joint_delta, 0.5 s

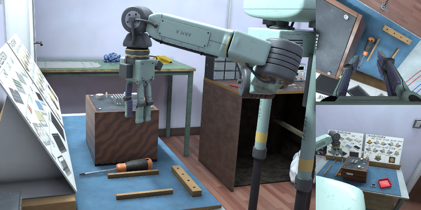R joints -73 106 74 103 70 102 118, 667 153 177, 0 0 -100, -47 88 0, 48. Torso joints 611. Base. Camera 868 1120 441, -25 -94 -24, -97 25 4

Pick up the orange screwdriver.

R484416570555590449728500 B500500500
